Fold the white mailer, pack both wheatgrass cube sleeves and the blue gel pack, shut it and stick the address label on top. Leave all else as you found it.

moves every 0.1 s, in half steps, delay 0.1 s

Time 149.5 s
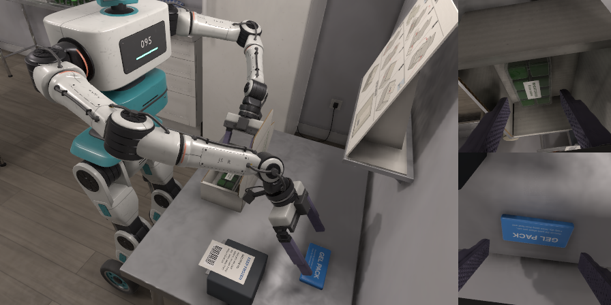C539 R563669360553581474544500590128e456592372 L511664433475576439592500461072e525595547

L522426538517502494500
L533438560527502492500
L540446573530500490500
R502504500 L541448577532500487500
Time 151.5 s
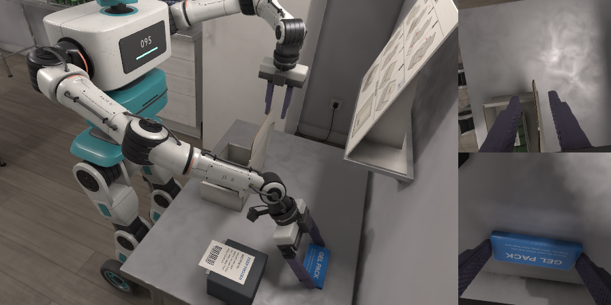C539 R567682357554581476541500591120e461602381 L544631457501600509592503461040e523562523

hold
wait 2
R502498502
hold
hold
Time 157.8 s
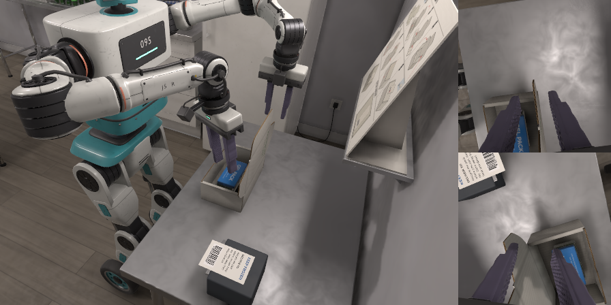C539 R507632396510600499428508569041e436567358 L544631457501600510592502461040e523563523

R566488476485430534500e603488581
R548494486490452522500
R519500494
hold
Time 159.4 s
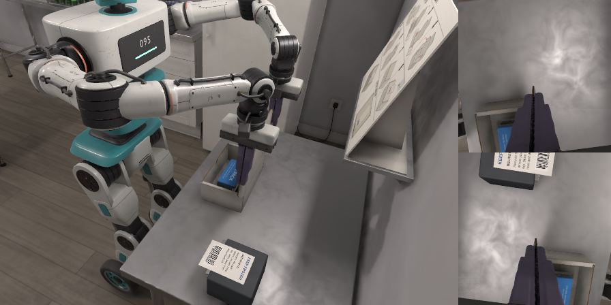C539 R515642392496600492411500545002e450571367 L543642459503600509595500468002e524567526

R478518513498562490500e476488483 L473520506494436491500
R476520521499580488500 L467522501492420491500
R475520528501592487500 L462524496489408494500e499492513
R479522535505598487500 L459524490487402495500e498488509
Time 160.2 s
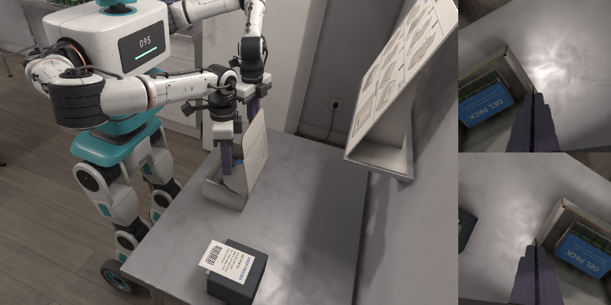C539 R507646406515599492520505598002e442567362 L527646455516599496555495583002e523561531

R493528524507550474500 L481530486477450486500
R489528515501526473500 L483530497481472479500
R485530507492510473500 L485532505486490474500
R484532503488502472500 L488534509488498474500
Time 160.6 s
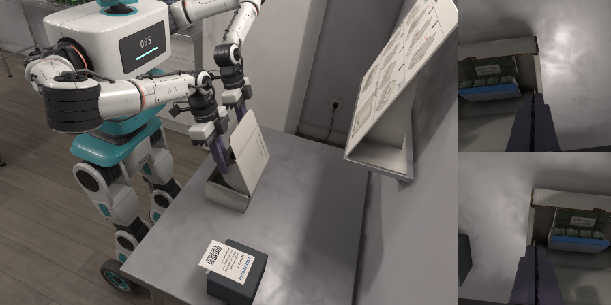C539 R505651410536592485542498591002e440569360 L523651454536592485535502594002e522559529

R486532503488498474500 L489534508490502473500
R492522502493500487500 L493524506495502485500
R496512499500500498500
R500506498 L500508502
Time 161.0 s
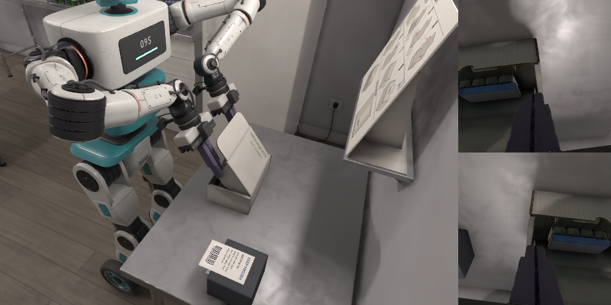C539 R503655411549585480541498591002e441572360 L521655455548585479537502593002e523561525

hold
R500506498501502504516
hold
hold
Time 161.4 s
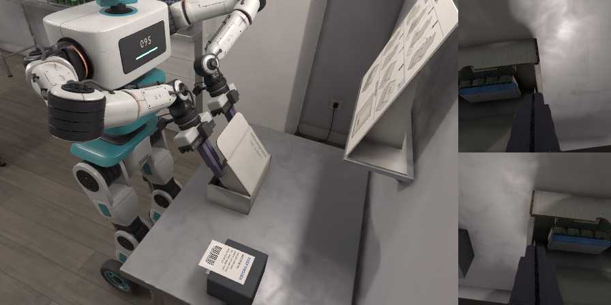C539 R503655411549585480541498591002e441572360 L521655455548585479537502593002e523561525

hold
hold
hold
R500498500
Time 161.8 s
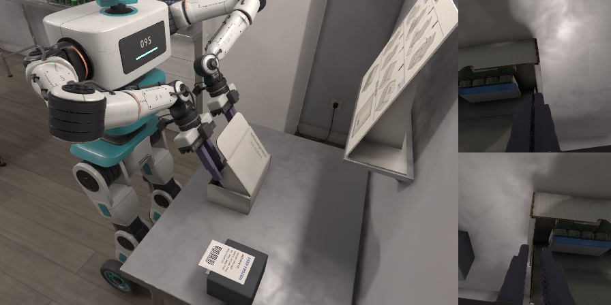C539 R502655410548586480541498591018e441572360 L521655455548585479537502593002e523561525

R481472490
R458442474500498500500
R467438448510496508500e402466459
R494454424521496522500 L503508505502496502500
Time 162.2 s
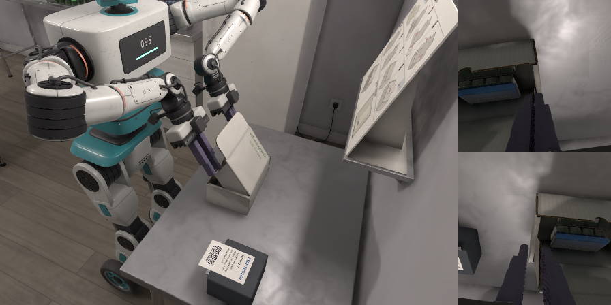C539 R496646405546587483540497592018e428567354 L521655455547585478537503593002e523561526

R536464447533492530500
R569468486540490533500
R587478525539490531500
R592496558536492527500
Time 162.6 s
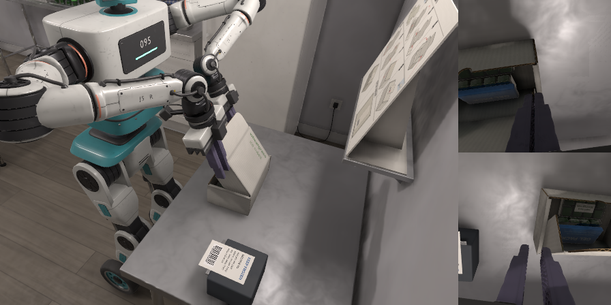C539 R509639400525596512536480591018e428567354 L521655454548585479537502593002e523561525

R587512582529494522500
R575522597519496514500e604524566
R548526582510498508500e568516551
R509528545e522510518
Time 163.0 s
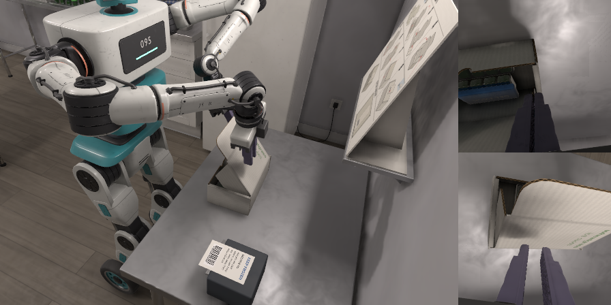C539 R525642418511595529536469588018e450572367 L521655454548585479537502593002e523561525

R487526515e495506495
R486520503 Le497494496
R494512501 L503506504503498504516
L503506505
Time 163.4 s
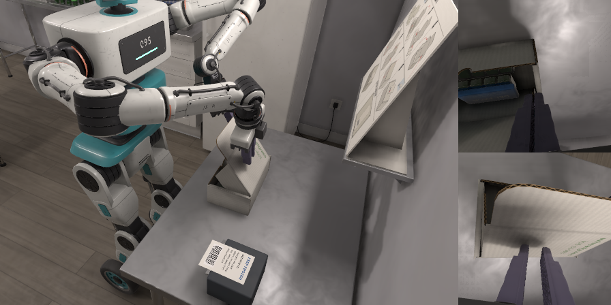C539 R522646420512595528536469588018e449573366 L521655454548585479537502593002e523561525

hold
R500500498
hold
hold
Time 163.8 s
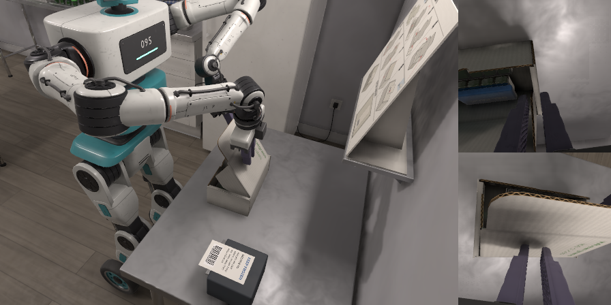C539 R522647420512595528536469588018e449573366 L521656455547586480536502593018e523561525

L493482508500498498500
L483450524497498496500
L486446550500500498500
R498502500500500500500 L508468576503500505500
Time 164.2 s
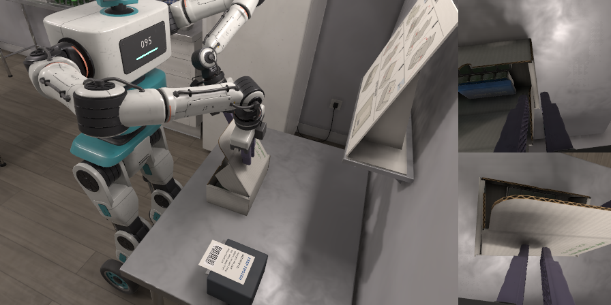C539 R522646420512595528536469588018e449573366 L519648461548585480536502593018e521556532

R496506503 L508488578511520512540
R491512506 L480496559521554514540e476488599
R482524510 L453498538529578510540e476484568
R476536511 L444502526531586510540e482488543
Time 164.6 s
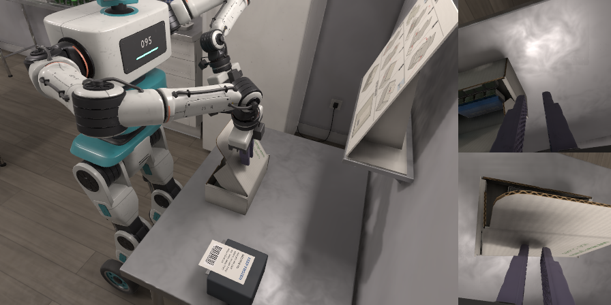C539 R520648421512595528536469588018e448574365 L515646474533592478566494575045e517554554

R477546509 L444508514531586512536e494494511
R483550508 L440514498529586512500e505492474
R485552505 L436522479529586512500e515492434
R485548505 L434530459529582510500e524498399
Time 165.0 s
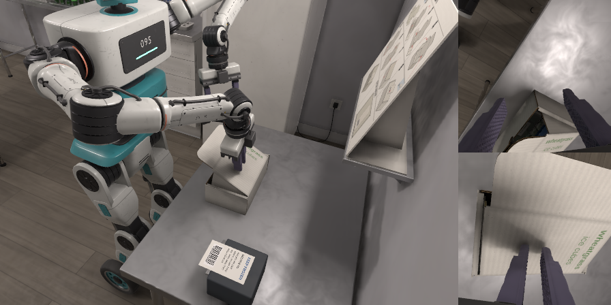C539 R516658423511595528537469588018e447577363 L502649474512598485598491517081e518552549

R487542505 L437532442524570509500e521508375
R487534505 L444534430518552507500e512516371
R489522504 L451536422511540506500e500522375
L455536420509536506500
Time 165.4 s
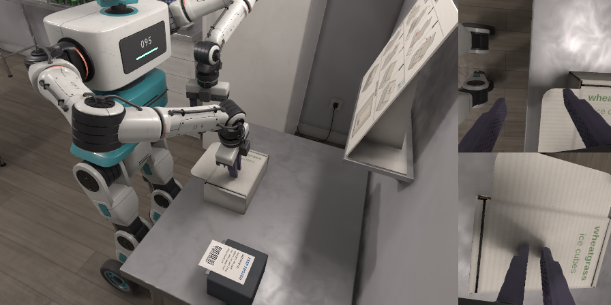C539 R514664424512595528536469588018e446580363 L489656460502600497596497473081e520555520

R494510501 L463540438507526505500
L476548474
L495554495
L510556498
